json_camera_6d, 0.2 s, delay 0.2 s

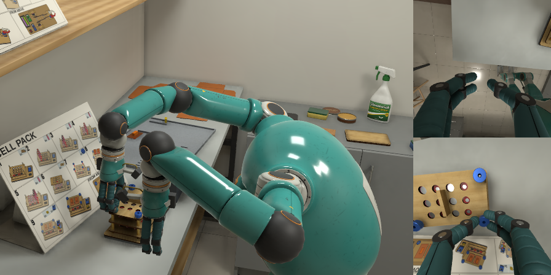R -253 184 1395, -6 91 41, -32 37 -87, 9, tips 0 -13 145, 12 11 146, -12 15 146. L -113 235 1132, -6 91 42, 14 -40 90, 17, tips 0 18 145, 12 -17 146, -12 -17 147. Base. Camera 858, 6 -91 -41
{"right": {"position": [-0.253, 0.184, 1.395], "rotation": [0.945, 0.187, -0.269, -0.321, 0.368, -0.873], "gripper": 0.009, "thumb": [0.000, -0.013, 0.145], "index": [0.012, 0.011, 0.146], "middle": [-0.012, 0.015, 0.146]}, "left": {"position": [-0.113, 0.235, 1.132], "rotation": [-0.988, -0.112, 0.106, 0.142, -0.405, 0.903], "gripper": 0.017, "thumb": [0.000, 0.018, 0.145], "index": [0.012, -0.017, 0.146], "middle": [-0.012, -0.017, 0.147]}, "base": [0.000, 0.000, 0.000]}

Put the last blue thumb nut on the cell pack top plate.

{"right": {"position": [-0.253, 0.186, 1.393], "rotation": [0.299, 0.409, -0.862, -0.952, 0.068, -0.298], "gripper": 0.000, "thumb": [0.000, -0.002, 0.141], "index": [0.012, 0.005, 0.144], "middle": [-0.012, 0.006, 0.143]}, "left": {"position": [-0.114, 0.235, 1.133], "rotation": [-0.988, -0.111, 0.106, 0.142, -0.405, 0.903], "gripper": 0.018, "thumb": [0.000, 0.018, 0.145], "index": [0.012, -0.017, 0.146], "middle": [-0.012, -0.016, 0.147]}, "base": [0.000, 0.000, 0.000]}
